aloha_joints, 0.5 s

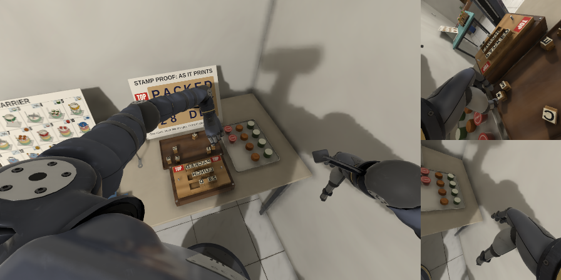R joints 52 45 -59 133 35 -98 69, 458 -146 261, 0 0 -100, 100 0 0, 96, tips 15 -12 123, 21 106 124, 4 106 125, -13 107 122, -28 104 102. L joints 60 31 -72 40 105 -91 -139, 552 271 63, 12 -13 -98, 75 66 0, 12, tips 15 -28 124, 15 -66 126, 6 -44 74, -10 -40 66, -22 -39 59. Torso joints 784. Base. Head 29 52. Camera 115 37 708, 53 30 -79, 49 -87 0
[1.044, 0.536, -1.259, 0.702, 1.834, -1.590, -2.428, 0.13, 0.015, -0.028, 0.124, 0.015, -0.066, 0.126, 0.006, -0.044, 0.074, -0.010, -0.040, 0.066, -0.022, -0.039, 0.059, 0.907, 0.780, -1.022, 2.314, 0.619, -1.708, 1.198, 1.00, 0.015, -0.012, 0.123, 0.021, 0.106, 0.124, 0.004, 0.106, 0.125, -0.013, 0.107, 0.122, -0.028, 0.104, 0.102, 0.784, 0.000, 0.000, 0.000, 0.514, 0.912]

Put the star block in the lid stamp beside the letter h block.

[1.025, 0.459, -1.258, 0.546, 1.813, -1.581, -2.529, 0.13, 0.015, -0.027, 0.124, 0.015, -0.066, 0.126, 0.006, -0.044, 0.074, -0.010, -0.040, 0.066, -0.021, -0.039, 0.059, 0.907, 0.781, -1.022, 2.314, 0.620, -1.708, 1.198, 1.00, 0.015, -0.012, 0.123, 0.021, 0.106, 0.124, 0.004, 0.106, 0.125, -0.013, 0.107, 0.122, -0.028, 0.104, 0.102, 0.784, 0.000, 0.000, 0.000, 0.514, 0.912]
